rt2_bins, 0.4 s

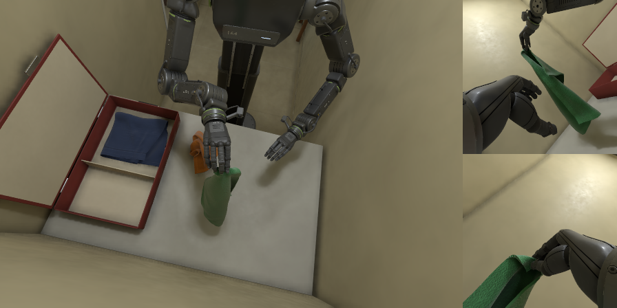R 621 -48 547, 83 18 -54, 52 11 84, 1, tips 14 32 105, 19 44 106, 4 46 107, -10 38 102, -23 40 92. L 454 139 261, 60 -51 -62, -47 40 -79, 62, tips 13 -2 105, 17 -77 105, 3 -76 105, -10 -76 102, -23 -76 91. Base. Camera 792 -73 1097, -36 7 -93, -8 99 10

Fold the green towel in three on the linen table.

0 128 128 128 128 128 128 255 128 128 128 128 128 128 128 128 128 128 128 128 128 128 128 128 128 128 128 128 128 57 128 128 128 128 128 128 128 128 128 128 128 128 128 128 128 128 128 128
